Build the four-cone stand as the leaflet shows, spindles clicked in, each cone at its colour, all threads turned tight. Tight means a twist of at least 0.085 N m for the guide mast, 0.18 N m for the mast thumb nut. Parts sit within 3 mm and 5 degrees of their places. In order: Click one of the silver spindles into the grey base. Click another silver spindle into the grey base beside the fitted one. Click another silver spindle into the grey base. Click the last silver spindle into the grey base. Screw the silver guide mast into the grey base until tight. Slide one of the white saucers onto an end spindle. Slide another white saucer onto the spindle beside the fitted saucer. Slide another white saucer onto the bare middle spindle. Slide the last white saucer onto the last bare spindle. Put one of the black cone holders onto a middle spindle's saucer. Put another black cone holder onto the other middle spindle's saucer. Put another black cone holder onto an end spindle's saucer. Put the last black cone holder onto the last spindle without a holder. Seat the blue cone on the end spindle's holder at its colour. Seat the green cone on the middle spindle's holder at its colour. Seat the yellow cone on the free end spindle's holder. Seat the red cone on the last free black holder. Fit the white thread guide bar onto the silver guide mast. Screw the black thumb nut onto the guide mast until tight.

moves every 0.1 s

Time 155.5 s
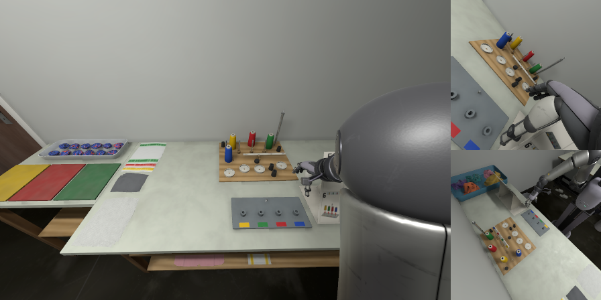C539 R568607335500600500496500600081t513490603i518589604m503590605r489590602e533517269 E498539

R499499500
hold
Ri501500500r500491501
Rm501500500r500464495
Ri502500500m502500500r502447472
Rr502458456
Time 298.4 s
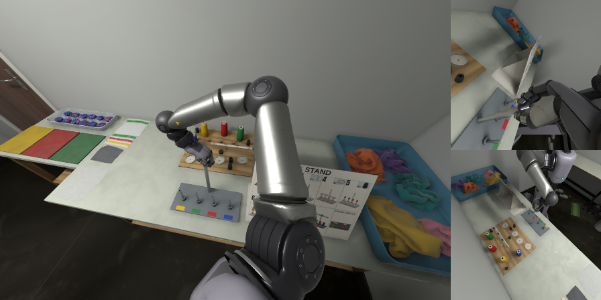C549 R481616335500600500590500456012t511526604i521549605m506552605r492536547e522543324 E455549

R499500498501571500500t503519493m499491496
R499500498501571500500t503518494i498492497e530514505
R499499498500572500500t503516494i498493497m499492496
R499499499500572500500t503516495m500492497
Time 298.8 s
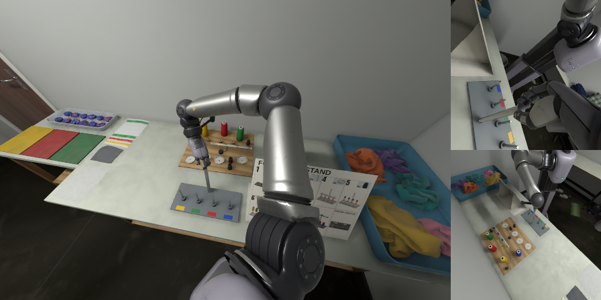C549 R481616335501600501525500403012t512526604i521550605m505552604r492536547e531547326 E455549

R498500499500571500500
R498500499500571500500t503518494i497491497m500491497
R499500499500571501500m500491496e566526485
R499500499500571500500t502517494e570549482
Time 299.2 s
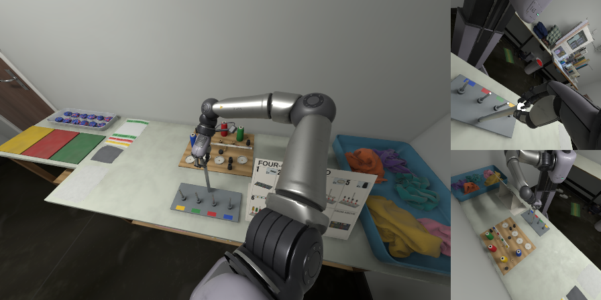C549 R481616335501600501444501417012t513527604i520551605m505552605r492536547e550551323 E455549

R497501498500570500500t501516494e566573480
R496500499500562501500t501515495m500492497
R497499500500551502500t501516494
R497499501500534501500i499492497e517537487
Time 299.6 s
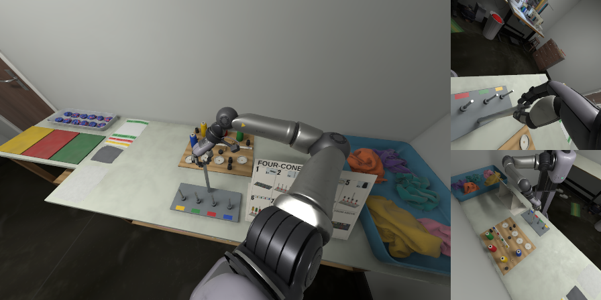C549 R480616335500600500404500473012t513526604i519550605m505551604r492536547e568575316 E455549

R498499501500518500500
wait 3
Rt501516495i498493498m500494498
Rt500507498i499497499m500497499
Rt500499500i500501500m500501500
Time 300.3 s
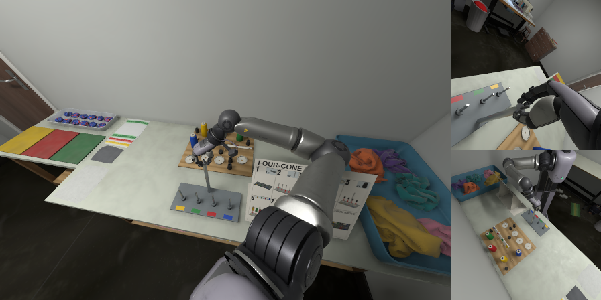C549 R480616335500600500401500484013t513525604i520550605m505551605r492536547e570579314 E455549

Rt500498500i500502500m500502500
Rt500498500i500503500m500503500
R499500500t500497500i500503500m500504500
Rt500497500i500505500m500504500r500499503
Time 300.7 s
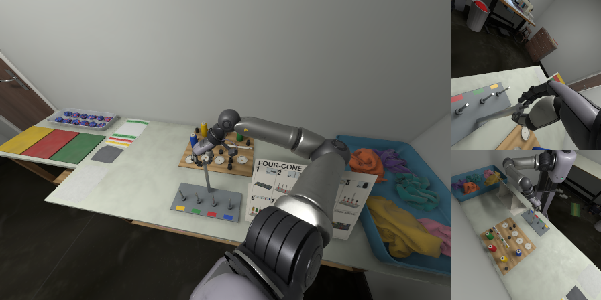C549 R480616335500600500401500483020t513522604i520553605m505554605r492536547e570579314 E455549

Ri500505500m500504500r500499504
Rt500499500r500499505
Rr500499505
Rt500499500i500502500m500502500
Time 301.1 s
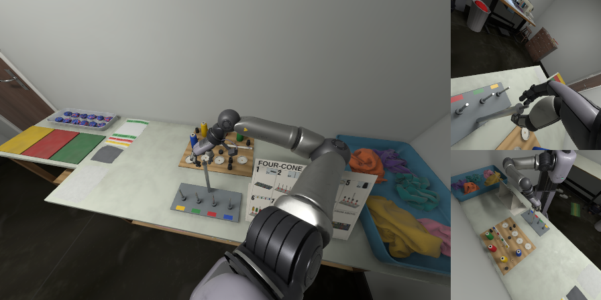C549 R480616335500600500401500483026t513520604i520558605m505558605r492534553e570579314 E455549

R500500499500491500500i500502500
R500500499500478500500r500500501
R500500499500460500500
R500500499500445499500e466450521
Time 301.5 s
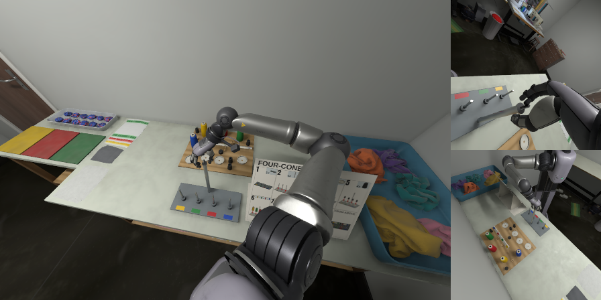C549 R480616335501600500408501461028t513519604i520560605m505560605r492534555e567572317 E455549

R499499500500436500500
R497499499499431501500
R497499499499429501500
R498499498499428501500
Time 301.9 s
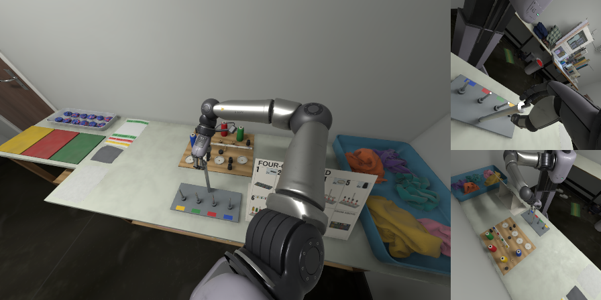C549 R481616335501600501463501407028t513519604i520560605m505560605r492534555e550557324 E455549

R499499498499428501500
R499499499499428500500
R500499499500428500500
R500499499500429500500
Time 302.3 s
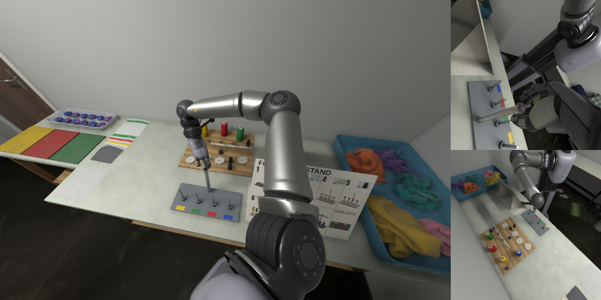C549 R481616335500600500547500411028t513519604i520560605m505560605r492534555e532552327 E455549

R500499499500429500500e471481494
R500499499500429499500e477474490
R500498499500429499500
R500498499499429499500
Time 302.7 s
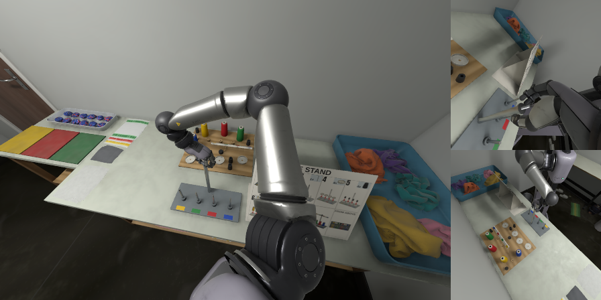C549 R481616335500600501597500477028t513519604i520560605m505560605r492534555e523545325 E455549

R500499500499429499500
R500499500499429500500
R499499499500429500500
R499499499500429500500
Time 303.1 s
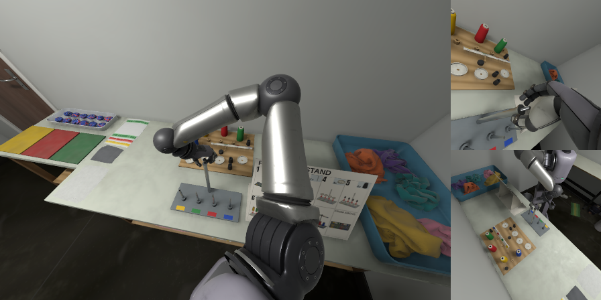C549 R481616336500600500581500558028t513519604i520560605m505560605r492534555e530542323 E455549

R498499498500429500500
R499499498500429500500e565528495
R499499498500429500500
R499499499500430500500
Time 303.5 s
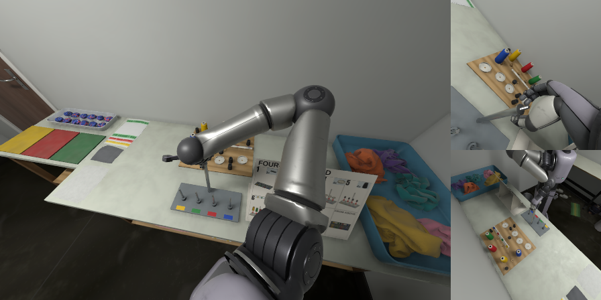C549 R481616336500600499509501600028t513519604i520560605m505560605r492534555e550549322 E455549

R497499498501432500500
R496500497501434500500e553597477
R497500498501440500500e535581476
R500500500501449500500
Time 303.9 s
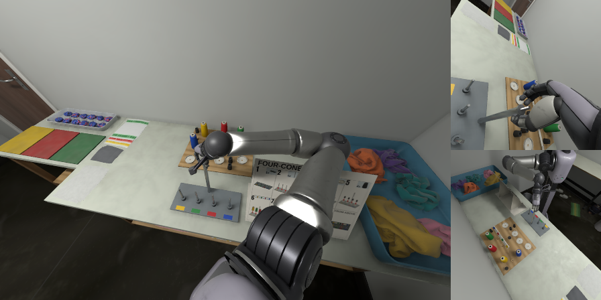C549 R479616335501600499436501576028t513519604i520560605m505560605r492534555e569578315 E455549

R501499501501463501500
R500499500501478501500
hold
hold
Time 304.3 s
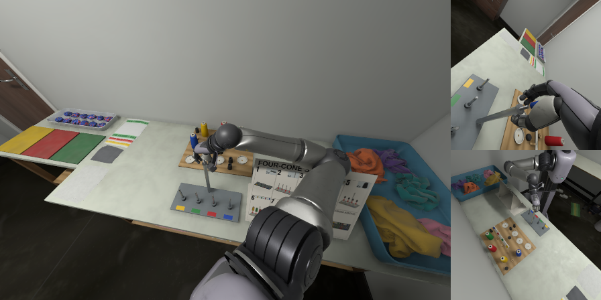C549 R480616335500600500414500551028t513519604i520560605m505560605r492534555e573585311 E455549

hold
hold
Rt500505500i500496500m500496500
hold
Rt500505500i500496500m500496500
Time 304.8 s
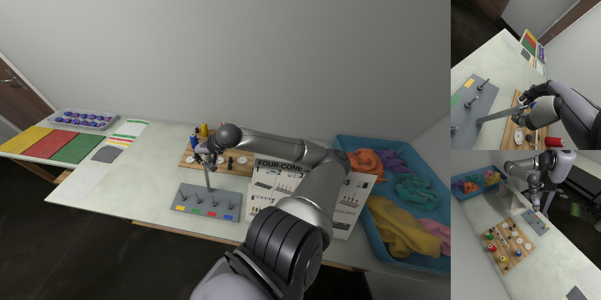C549 R480616335500600500414500551022t513522604i520557605m505557605r492534555e573585311 E455549

Rt500499500i500496500m500496500
Ri500496500m500496500
Ri500496500m500496500
Rt500510498i499497499m500498499
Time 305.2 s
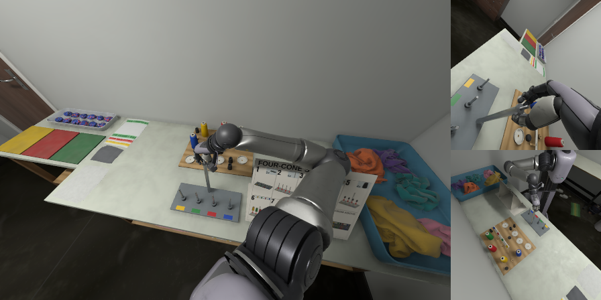C549 R480616335500600500414500551019t513521604i520552605m505552605r492534555e573585311 E455549

Rt502523493i498492497m500493497r500500498
Rt500504499i500499500m500499500r500500501
Rt501516495i499492498m500492497r500500499
Rt503528487i498485494m499485493r500500498
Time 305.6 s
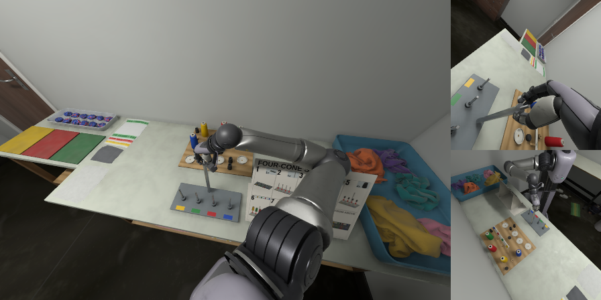C549 R480616335500600500414500551014t513525604i520551605m505551605r492534555e573585311 E455549

Rt504533484i497483493m499484492
R499500500500506500500t504532485r500500498
R499500500500518500500t503529487i498486495m499487494r500500498
R499500500500534499500t503526489i499488496m497488495r500500498
